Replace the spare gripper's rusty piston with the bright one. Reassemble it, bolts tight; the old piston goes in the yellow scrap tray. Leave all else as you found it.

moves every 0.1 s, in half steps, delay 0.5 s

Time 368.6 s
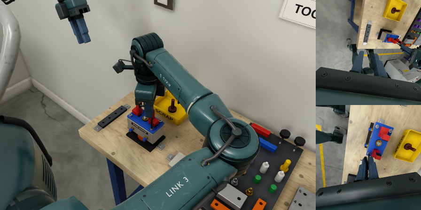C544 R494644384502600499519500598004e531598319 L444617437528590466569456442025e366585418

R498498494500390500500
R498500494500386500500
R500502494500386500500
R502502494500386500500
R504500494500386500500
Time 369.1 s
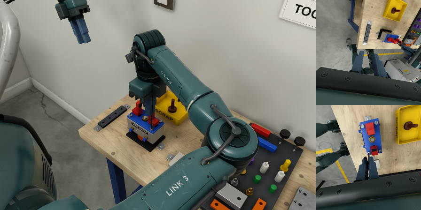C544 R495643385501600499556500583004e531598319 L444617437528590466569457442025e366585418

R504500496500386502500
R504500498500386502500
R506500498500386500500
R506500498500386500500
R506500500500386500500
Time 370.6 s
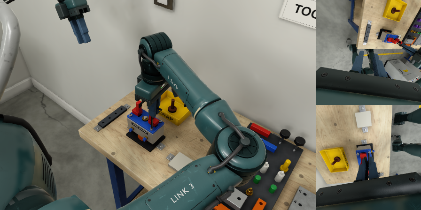C544 R497643383499600501444500417004e534600316 L444617437528590466569457442025e366585418

R494500504500386500500
R496502502500394500500
R498508500500434500500
R498512500500476500500
R500508500
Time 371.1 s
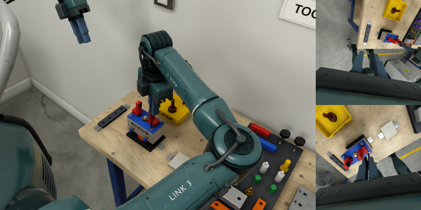C544 R497643384498600499548500412004e532600318 L444617437528590466569457442025e366585418

R500504500
hold
hold
R502502500500550500500
R506502498500598500500
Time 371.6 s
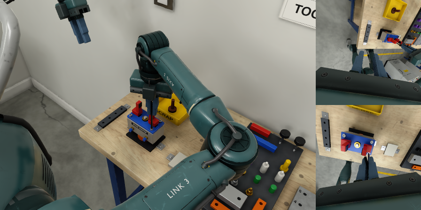C544 R496644385500600499597500478004e531600319 L444617437528590466569457442025e366585418

R506502496500614500500
R504502496500616500500
R502502494500616498500
R500502494500616498500
R500502494500616500500
R498502496500616500500
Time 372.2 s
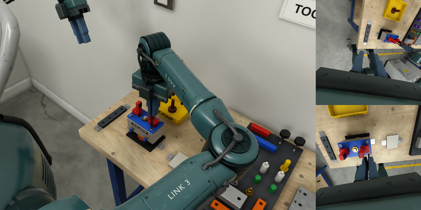C544 R497644385499600499576500436004e532601319 L444617437528590466569457442025e366585418

R498502496500614500500
R496502496500614498500
R496504498500616498500
R494504498502616498500
R494502500502616498500
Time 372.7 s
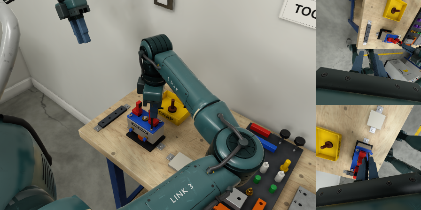C544 R498644383498600500476500403004e533601317 L444617437528590466569457442025e366585418

R494502502500616500500
R494502504500616500500
R494502504502616498500
R496502504502616498500
R498502506502616498500
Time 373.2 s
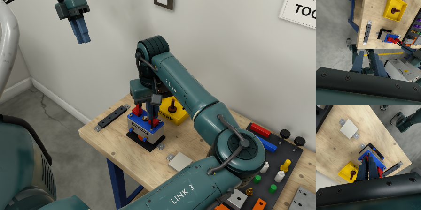C544 R496645382500600502403501477004e534601316 L444617437528590466569457442025e366585418

R498502508500616498500
R500502508500616498500
R502502508500614498500
R502502506502614498500
R504502506502616498500
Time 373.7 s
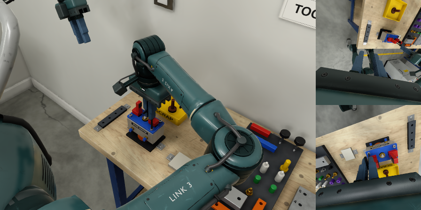C544 R495645382501600501428500569004e533601317 L444617437528590466569457442025e366585418

R504502506500610498500
R504502504498570500500
hold
R500502500500506500500
hold
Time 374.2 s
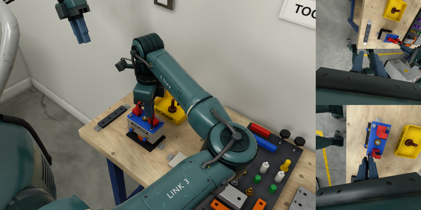C544 R494645384501600500539500592004e531600319 L444617437528590466569457442025e366585418

hold
R500502500498488500500
R500500500498474500500
R500494500500480500500
R500484500502490500500
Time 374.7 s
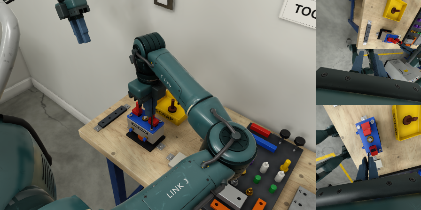C544 R495645385501600499572500570004e531601320 L444617437528590466569457442025e366585418

R502482498502480502500
R504486494502460504500
R508482490504434506500
R512478488506412508500
R513476486506402510500
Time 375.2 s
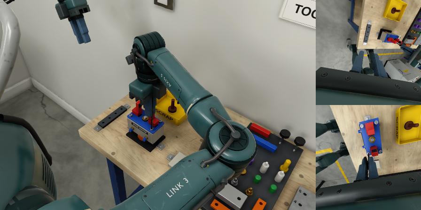C544 R495644385501600499563500578004e531600320 L444617437528590466569456442025e366585418

R513478484508398510500
R513480484512398508500
R513480482516398507500
R515480483516398507500
R513482480518398507500 L502500498
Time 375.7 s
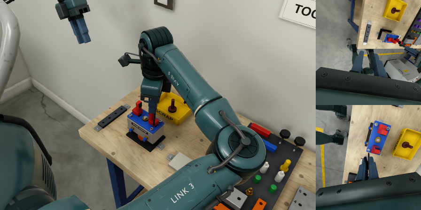C544 R497639383496600501510499600004e534599316 L444617437528590466569456442025e366585418

R513484480520400505500 L506500488504504498500
R513486478522400505500 L515502473510510494500
R513486476524400503500 L530502451518518491500
R515486477526400503500 L545502430527526487500
R515486477528400503500 L553500416531530481500e496490498
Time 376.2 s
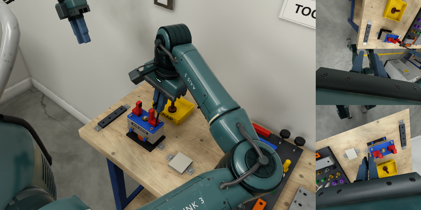C544 R501633378486599505424486563004e538600310 L444617437528590466569456442025e366585418

R513486476530402501500 L555500410531532477500e500488498
R511486476532402499500e511506468 L555500408529532475500e506494500
R513486476532402499500e513492464 L557502408527532473500e514492501
R515486477534404499500e511496464 L559500408525534471500
R515486477538404499500 L560498406523534469500
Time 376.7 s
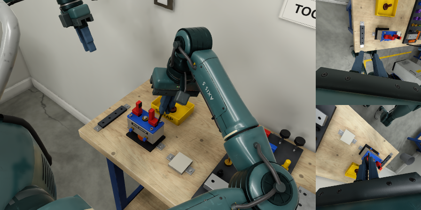C544 R505629372476597509407479471004e542603302 L452617424531592476555463425025e365585417

R513486476540404497500 L560498404519532467500
R513486476542406496500 L560498404517532467500
R513486476542408496500 L560498404515532465500
R513486476544408496500e505502472 L560498406511532464500e550504506
R515486479546410494500e507494468 L557504418507530466500e550510506
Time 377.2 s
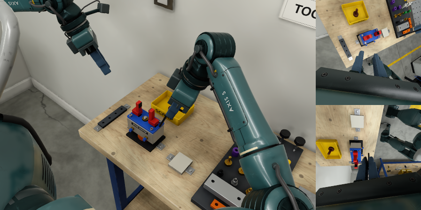C544 R509625365466593513469502405004e545604292 L468617398549587489520477405025e368582417

R513484478546414494500e505502474 L557510432505526468500e550522506
R509488482536432495500 L556518450503524470500e546532506
R506494488524456497500 L553522464501522474500
R504496496512478498500 L543520478501516482500
L530516487500510488500
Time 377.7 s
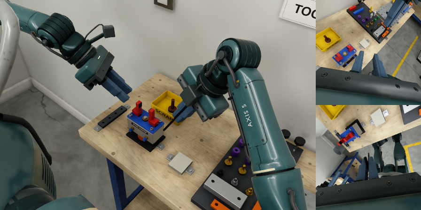C544 R512621359457589516553539425004e547608285 L485617371570569482484491402025e380582419

R500500500500498500500 L516510495500504492500
hold
hold
hold
L510500496
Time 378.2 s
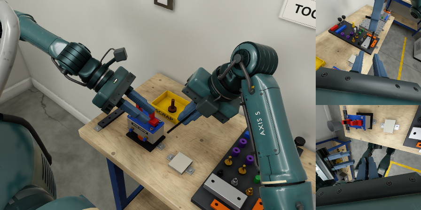C544 R515618355452586517580551467004e548609280 L498622360579552469464499407025e392590420

L522502491
R500500500 L533506485498500500500
L537508483
L535512483
L530514487
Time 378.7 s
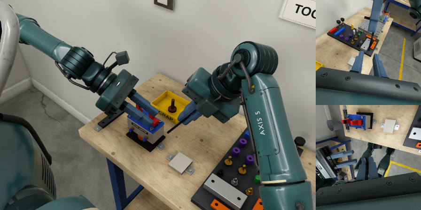C544 R515618355452586517580551467004e548609281 L500622359580550468463500407025e394592420

L524514491
L518512493
L510508494
hold
hold
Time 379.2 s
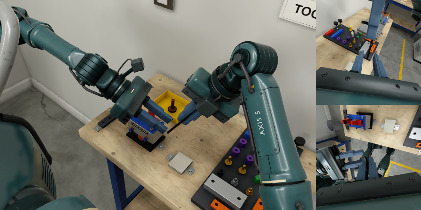C544 R515618355452586517580551467004e548609281 L508624356580550467463499407025e403594419

L500498500500500500475
hold
L500500500
hold
hold
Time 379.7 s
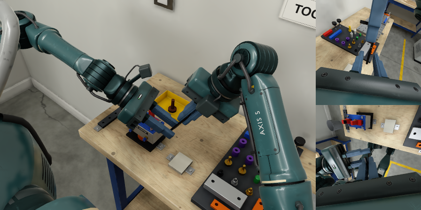C544 R515618355452586517580551467004e548609281 L512627354580550467463499407025e408597417

hold
hold
hold
R500500500502500500521
hold
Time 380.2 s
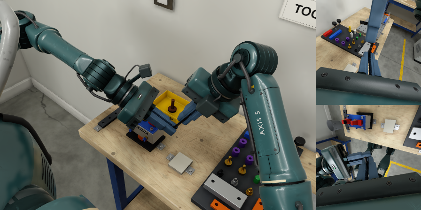C544 R515618355452586517580551467004e548609281 L512627354580550467463500407004e408596417

R500500500500500500500
hold
hold
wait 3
R506488496
R512474494
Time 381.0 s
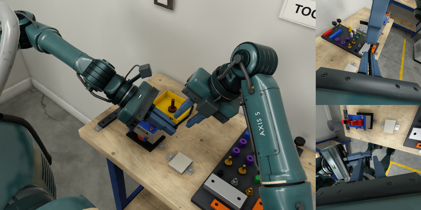C544 R515619355452586517580551468025e548609281 L512627354580550467463499407004e408596417

R522458491e502468496
R531448485500502498535e504452490 L502502500502498500500
R543450472496508490500e503442474 L508514502504490508500
R552460456491514478500e501440462 L516526505505478518500
R562468438483522467500e498434448 L524540505507464528500
R567480424478528459500e492432436 L526556505509452538500
R565484420478528459500e486434437 L522564507506448544500
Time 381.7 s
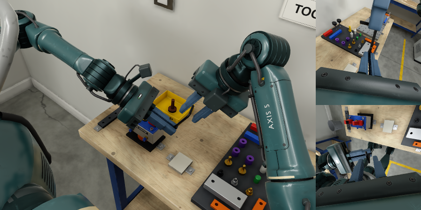C544 R518611354452586517580551468025e548605280 L512627354580550468463500407004e408596417

R561484428477526463500e484446449 L514564507502448544500
R544488450481518475500e487462470 L506564506496448542500
R525492469489512486500e491474484 L500566506492448542500
R513496486494506492500 L494568504486448542500
L490568500483448539500
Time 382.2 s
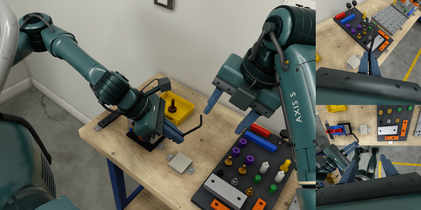C544 R534603338482598511582521447060e548588268 L518638355571571495493499400004e422595411

L490568498479450537500
L490568496477450535500
L490566494477454531500
L492564494479462523500
L496552498488478512500
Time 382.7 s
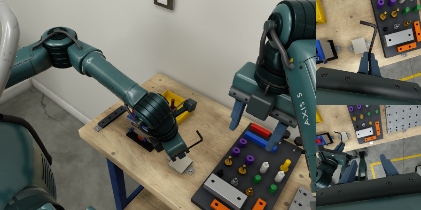C544 R543600328500600500576500435060e545579260 L518655356537592514538499408004e440597396

L500540500
L500528502500500500500
L500518500
L500510500
hold
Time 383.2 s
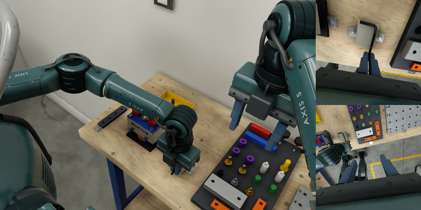C544 R543600328500600500576500435060e545579260 L516675355500600501576500435004e448610386

L500506500498500500500
hold
L500506500498500500521
hold
hold
hold
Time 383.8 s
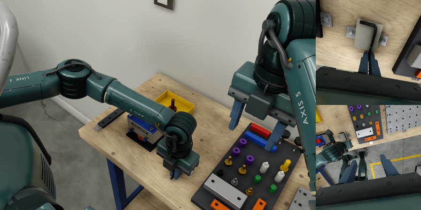C544 R543600328500600500576500436060e545579260 L516680355500600501577500436004e448613385

L500496500
L500488500
L500474500
L500454500
L498436500500500500535
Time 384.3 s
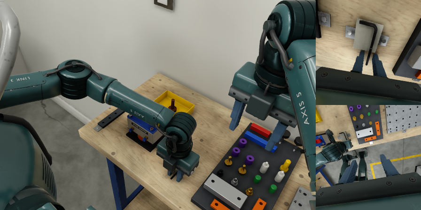C544 R543600328500600500576500435060e545579260 L516681355500600500577500436022e448614385

L490422502
L484414501
L478410503
L474408503
L474414503
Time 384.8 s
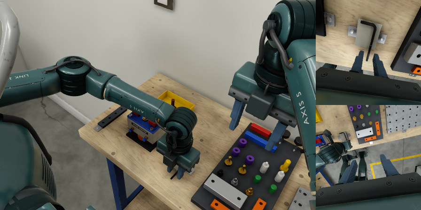C544 R543600328500600500576500435060e545579260 L516676355500600499577499436025e448611386

L478426503
L486446503
L490468502
L496486500
hold
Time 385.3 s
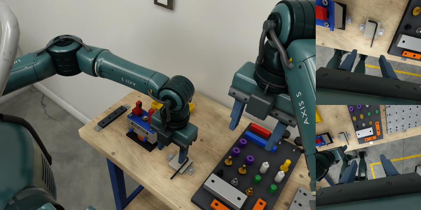C544 R543600328500600500576500436060e545579260 L511651356501600500577499436060e444598392

hold
hold
hold
hold
hold
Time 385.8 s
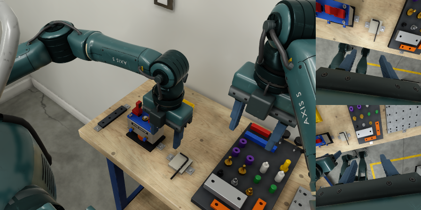C544 R543600328500600500576500435060e545579260 L507638356500600499577499436060e442591394

hold
hold
hold
hold
hold
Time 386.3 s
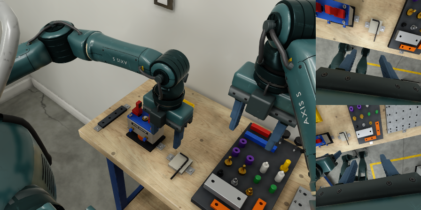C544 R543600328500600500576500435060e545579260 L507638356500600499577499436060e442591394

hold
hold
hold
hold
hold
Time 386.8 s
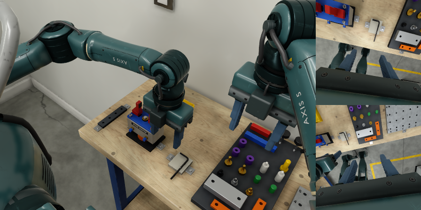C544 R543600328500600500576500435060e545579260 L507638356500600499577499436060e442591394

done
